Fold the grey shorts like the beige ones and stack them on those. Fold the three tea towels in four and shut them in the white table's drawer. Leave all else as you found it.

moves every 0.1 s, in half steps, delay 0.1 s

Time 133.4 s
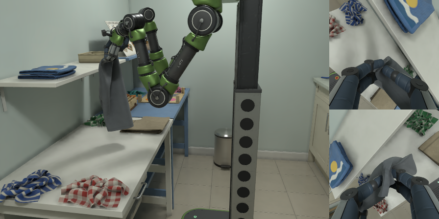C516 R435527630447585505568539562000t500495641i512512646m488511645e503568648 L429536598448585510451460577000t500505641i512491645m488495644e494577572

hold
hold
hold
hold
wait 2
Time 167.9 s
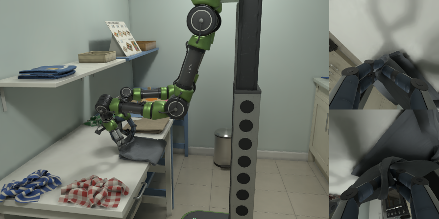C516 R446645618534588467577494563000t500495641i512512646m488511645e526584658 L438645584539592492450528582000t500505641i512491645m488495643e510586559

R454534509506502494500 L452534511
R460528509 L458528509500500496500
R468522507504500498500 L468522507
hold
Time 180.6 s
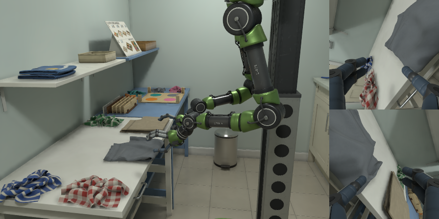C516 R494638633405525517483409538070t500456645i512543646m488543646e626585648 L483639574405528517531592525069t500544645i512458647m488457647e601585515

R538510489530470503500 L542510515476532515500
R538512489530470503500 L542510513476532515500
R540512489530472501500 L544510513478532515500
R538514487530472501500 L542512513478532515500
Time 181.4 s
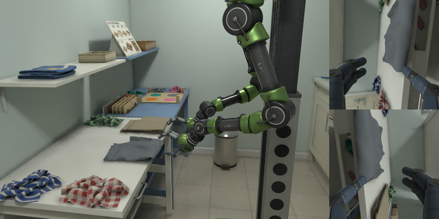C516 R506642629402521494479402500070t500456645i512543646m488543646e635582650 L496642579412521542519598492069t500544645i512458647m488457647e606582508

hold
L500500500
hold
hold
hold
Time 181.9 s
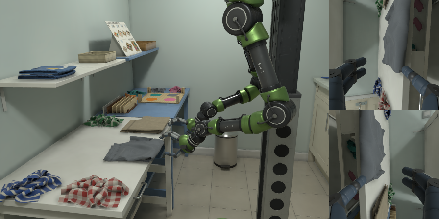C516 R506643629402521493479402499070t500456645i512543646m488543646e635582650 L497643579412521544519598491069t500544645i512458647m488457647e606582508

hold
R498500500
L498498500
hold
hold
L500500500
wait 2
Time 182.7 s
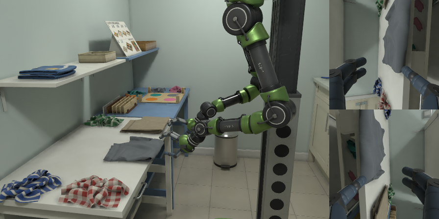C516 R506643629402521493479402499070t500456645i512543646m488543646e635582650 L496643579412521544519598491069t500544645i512458647m488457647e606582508

R500504500 L500504500
R500516500e500518500 L500516500e500516500
R500534500e500536500 L500534500e500534500
R500552500e498550500 L502554500e498550500
R500564500e496554500 L502564500e496554500
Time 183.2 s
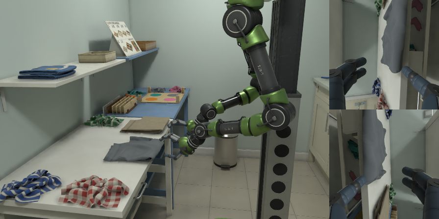C516 R506648629402521493479402499070t500456645i512543646m488543646e635586650 L496648579412521543519598491069t500544645i512458647m488457647e606587508

R500562500e496554500 L500560500e498554500
R500556500e498554500 L500556500e498554500
R500548500e502552502 L500548500e500552500
R502536500e504550502 L500538500e504550496
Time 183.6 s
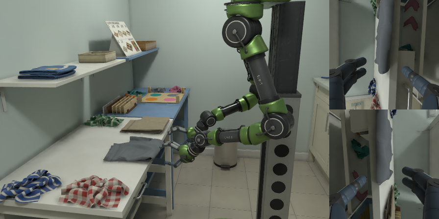C516 R506658629402521493479402499070t500456645i512543646m488543646e634596650 L496658579412521543519598491069t500544645i512458647m488457647e605596509

R502520500
hold
hold
hold
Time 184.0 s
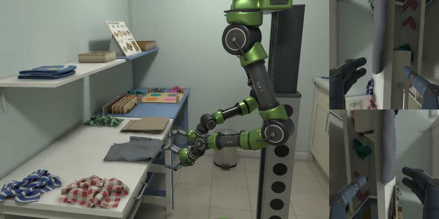C516 R506660629402521493479402499070t500456645i512543646m488543646e635599650 L496660579412521544519598491069t500544645i512458647m488457647e606600508

R498502500t500505500i500495500m500495500 Lt500495500i500504500m500505500
R494502500t500506500i500496500m500496500 L496502502t500494500m500504500
R490502500t500501500i500499500m500499500 L492502502t500499500i500501500m500501500
R486500500t500505500i500496500m500496500 L488500502t500495500i500504500m500504500
R486500500t500514498i500489499m500489499 L486500502t500486498i500511499m500511499
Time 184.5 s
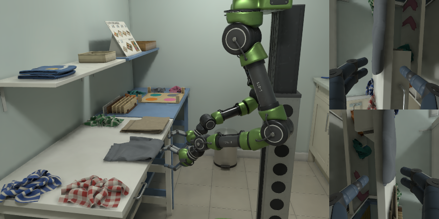C516 R505661629402521493479402499062t500460645i512540646m488540646e634600649 L495661580412521544519598491062t500540645i512461647m488460647e605600509

R486500500t500501500i500499500m500499500 L486500504t500498500i500502500m500502500
R486502500t500496500i500502500m500502500 L486502504t500504500i500498500m500498500
R486500500 L486500504
R486500502m500502500 L486500504
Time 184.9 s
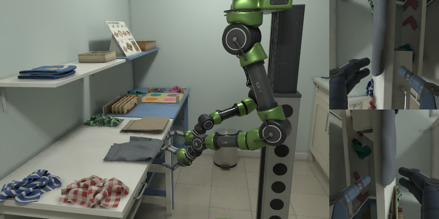C516 R502661629402521493479402499058t500462645i512537646m488537646e632601648 L493661580412521544519598491058t500538645i512463647m488463646e604601511

R486500502 L486500504
R486502502 L486502504
R486500500502500500500 L486502502
R486500500 L486502504
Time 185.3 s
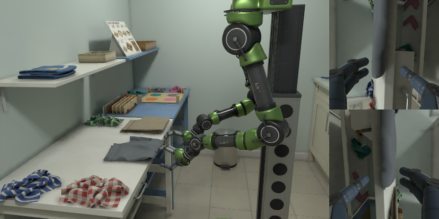C516 R500661629402521493479402499060t500461645i512538646m488538646e630602647 L490661581412521544519598491060t500539645i512462646m488462646e603602513

R486500500 L488500504
R486502500 L488500504
R486500500 L488500502500498500500
R486500500 L486500502
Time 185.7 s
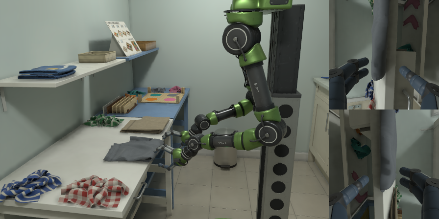C516 R497661629402521494479402498060t500461645i512538646m488538646e628603647 L488661582412521543519598491060t500539645i512462646m488462646e601603514

R486500500 L486500504
R486500502 L486500504
R486500502 L486502504
R486500502 L488502504
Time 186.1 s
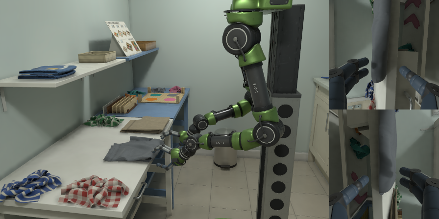C516 R495661629402521493479402498060t500461645i512538646m488538646e626604646 L486661582412521543519598491060t500539645i512462646m488462646e600604516

R486502500 L488500504
R486500500 L486500504
R486500500 L486500502
R488500500 L488500502
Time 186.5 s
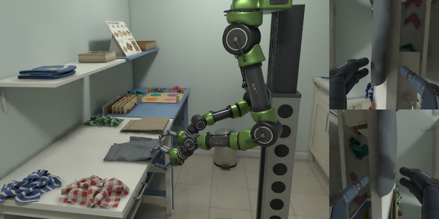C516 R492661630402521494479402498060t500461645i512538646m488538646e623604645 L483661583412521543519598491060t500539645i512462646m488462646e598604517

hold
hold
hold
hold
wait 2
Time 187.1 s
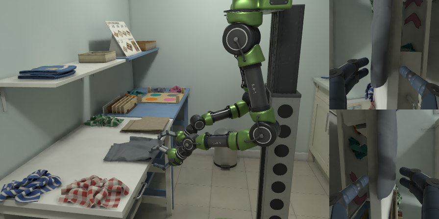C516 R491662630402521494479402498060t500461645i512538646m488538646e623605645 L482662583412521543519598491060t500539645i512462646m488462646e597605518

L502500500
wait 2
Rt500505500i500495500m500495500 Lt500495500i500505500m500505500
hold
Rt500505500 Lt500495500i500505500m500505500
Rt500505500i500495500m500495500 Lt500495500i500505500m500505500
Rt500505500i500495500m500495500 L502498500t500495500i500505500m500505500
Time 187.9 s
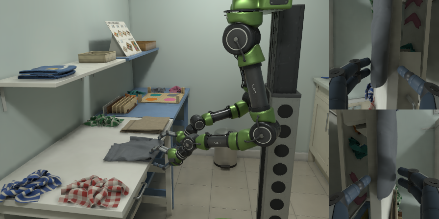C516 R491662630402521494479402498051t500466645i512534646m488534646e623605645 L482662583412521543519598491050t500534645i512467647m488467646e597605518

Rt500505500m500495500 Lt500495500i500505500m500505500
Rt500505500i500495500m500495500 Lt500495500i500505500m500505500
Rt500505500i500495500m500495500 Lt500496500i500505500m500505500
Rt500505500m500495500 Lt500496500i500505500m500505500
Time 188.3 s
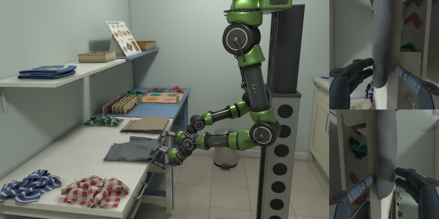C516 R491662630402521494479402498039t500472645i512528646m488528646e623605645 L482661583412521543519598491039t500528645i512472647m488472647e597605518

Rt500505500i500496500m500495500 Lt500496500i500505500m500505500
Rt500505500i500496500m500495500 Lt500496500i500505500m500505500
Rt500504500i500496500m500496500 Lt500496500i500505500m500505500
Rt500505500i500496500m500496500 Lt500496500i500505500m500505500
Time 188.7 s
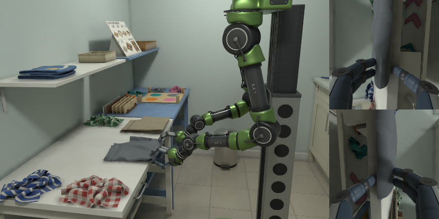C516 R491662630402521494479402498028t500478645i512523646m488522646e623605645 L483661583412521543519598491029t500524645i512478647m488478647e597605518

Rt500504500i500496500m500496500 Lt500496500i500505500m500505500
Rt500504500i500496500m500496500 Lt500496500i500505500m500505500
Rt500505500i500496500m500496500 Lt500496500i500505500m500505500
Ri500496500m500495500 Lt500496500i500505500m500505500
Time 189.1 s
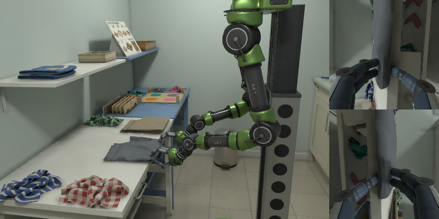C516 R491662630402521494479402498019t500483645i512519646m488518646e623605645 L483661583412521543519598491019t500519645i512483647m488483647e597605518

Rt500505500i500496500 Lt500496500i500506500m500506500
Rt500505500i500495500m500495500 Lt500495500i500506500m500506500
Rt500505500i500495500m500495500 Lt500495500i500506499m500506499
Rt500505500i500495500m500495500 Lt500495500i500507499m500507499
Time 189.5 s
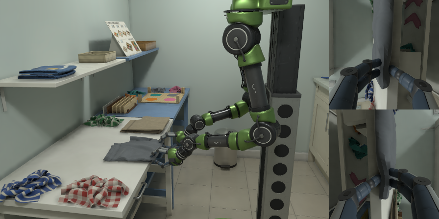C516 R491662630402521494479402498009t500488645i512515647m488513647e623605645 L483661583412521543519598491010t500515646i512488647m488487647e597605518

Rt500505500i500495500m500495500 Lt500494499i500507499m500507499
Rt500506500i500494500m500494500 Lt500494499
Rt500507499i500494499m500493499 Lt500498499i500507499m500507499
Rt500502499i500493499m500492499 Li500503499m500508499
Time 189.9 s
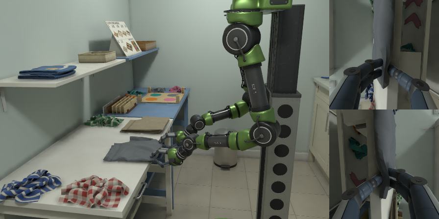C516 R491662630402521494479402498004t500490647i512512648m488511648e623605645 L483661583412521543519598491006t500513646i512491648m488491648e597605518

Ri500492499m500496498
Rt500509496i500494498m500493497 Li500504498m500504498
Rt500520491i500488494m500487494 Lt500487495i500511495m500509495
Rt500529484i500482490m500480490 Lt500478489i500518491m500517491
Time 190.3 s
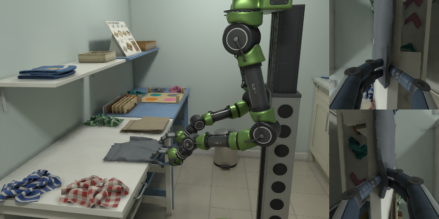C516 R491662630402521494479402498003t500489647i512509648m488509648e623605645 L483661583412521543519598491006t500515647i512492648m488493648e598605518

Rt500530482i500479489m500477488 Lt500471484i500523488m500522488
hold
Lt500473485
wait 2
R506498500 L506500498
R514498498 L514500498
R524498495 L522500495
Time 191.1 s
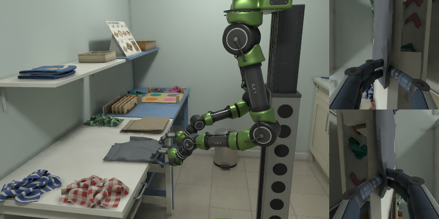C516 R492661630402521494479402498000t500491646i512508647m488509648e623604645 L483661583412521543519598491003t500513645i512493647m488493647e598604517

R532498493 L530500493
R536498493 L534500493
R536498493 L536498493
R536500495 L536500493
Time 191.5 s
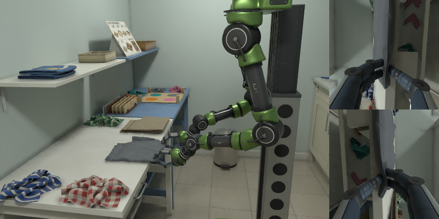C516 R497661629402521494479402498000t500491646i512508647m488509648e628603647 L488661582412521543519598491003t500513645i512493647m488493647e601603514

R534498495 L534498493
R530498495 L528500493
R524498495 L522498495
R516500498 L514500498
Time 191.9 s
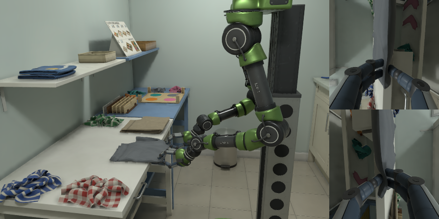C516 R502661628402521494479402498000t500491646i512508647m488509648e631601650 L493661581412521543519598491003t500513645i512493647m488494647e603601510

R508500498
hold
L500500500500502500500
hold
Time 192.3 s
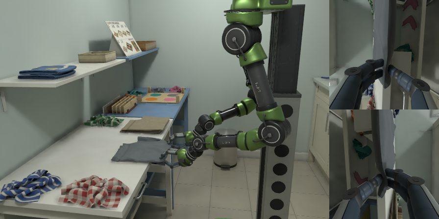C516 R503661627402521494479402498000t500491646i512508647m488509648e632601650 L494661581412521543519598491003t500513645i512493647m488494647e603601510

hold
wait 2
Ri500481490m500477488
Rt500516491i500492495m500489494
Rt500490499i500513500m500512499
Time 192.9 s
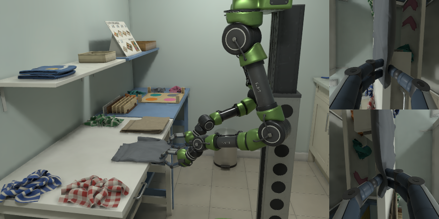C516 R503661627402521494479402498001t500491646i512509647m488509648e632601650 L494662581412521543519598491003t500513645i512493647m488494647e604601510

Rt500471499i500526500m500524499
Rt500469500i500526501m500525500
Rt500475500i500522500m500522500
Rt500490500i500511500
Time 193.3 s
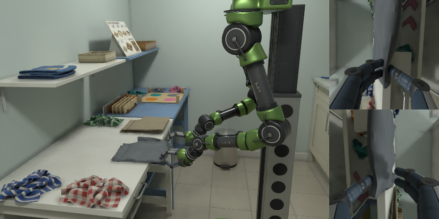C516 R503661627402521494479402498054t500463646i512534647m488533647e632601650 L494662581412521543519598491003t500513645i512493647m488494647e604601510

Rt500497500m500506500
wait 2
R494500500
R488500502
R478498503
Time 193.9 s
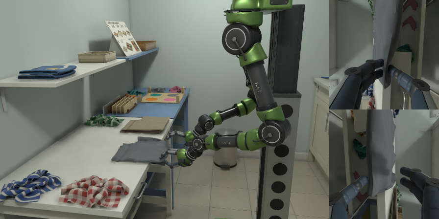C516 R503661627402521494479402498062t500460646i512539647m488539647e631601650 L494662581412521543519598491003t500513645i512493647m488494647e604601510

R472500505
R468500505
R466500505498500500500
R466498503
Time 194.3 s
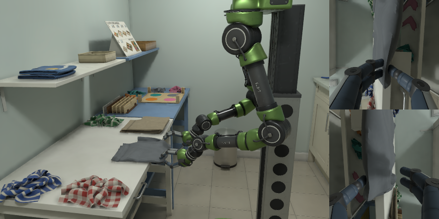C516 R498661628402521493479402498062t500460646i512539647m488539647e628603647 L494662581412521543519598491003t500513645i512493647m488494647e604601510

R466498503
R470500503
R478500503
R486500500
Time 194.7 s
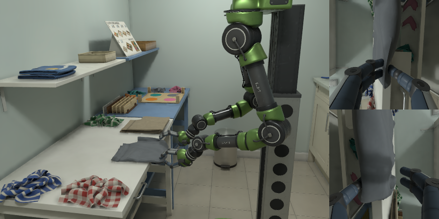C516 R493661629402521493479402499062t500460646i512539647m488539647e623604646 L494662581412521543519598491003t500513645i512493647m488494647e604601510

hold
L502498500
hold
hold
hold
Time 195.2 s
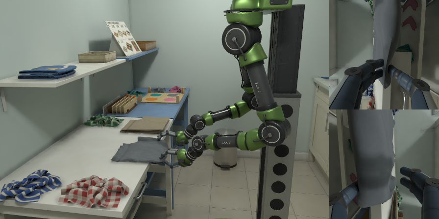C516 R491661629402521493479402499062t500460646i512539647m488539647e623605645 L494661581412521543519598491003t500513645i512493647m488494647e604601510

Rt500505500i500495500m500495500
hold
Rt500505500i500495500m500495500
Rt500505500i500495500m500495500
Rt500505500i500495500m500495500
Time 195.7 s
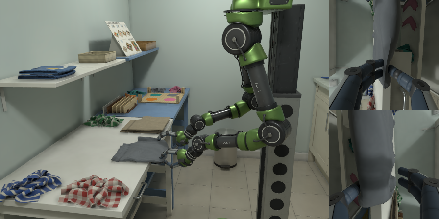C516 R491661629402521493479402499052t500465646i512534647m488534647e623605645 L494661581412521543519598491003t500513645i512493647m488494647e604601510

Rt500505500i500494500m500495500
Rt500506500i500494500m500494500
Rt500506500i500494500m500494500
Rt500506500i500494500m500494500
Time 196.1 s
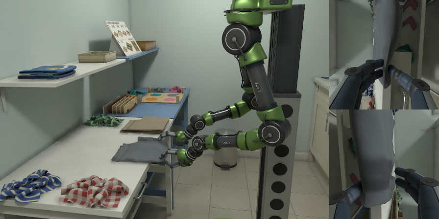C516 R491661629402521493479402499039t500471646i512527647m488527647e623605645 L494661581412521543519598491003t500513645i512493647m488494647e604601510

Rt500506500i500494500m500494500
Rt500506500i500494500m500494500
Rt500506500i500494500m500494500
Rt500506500i500494500m500494500
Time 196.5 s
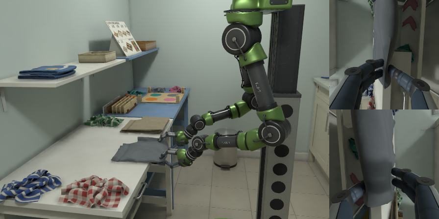C516 R491661629402521493479402499026t500478646i512520647m488520647e623605645 L494661581412521543519598491003t500513645i512493647m488494647e604601510

Rt500506500i500494500m500494500
Rt500506499i500494499m500494499
Rt500507499i500493499m500494499
Rt500507500i500494500m500494500
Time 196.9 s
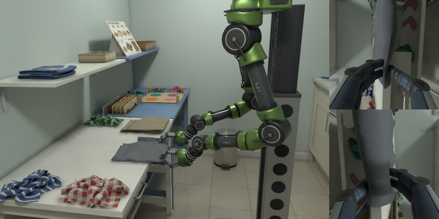C516 R491661629402521493479402499014t500483646i512515647m488514647e623605645 L494661581412521543519598491003t500513645i512493647m488494647e604601510

Rt500506500i500494500
Rt500500499i500493499m500494499
Ri500492499m500493499
Ri500492499m500493499
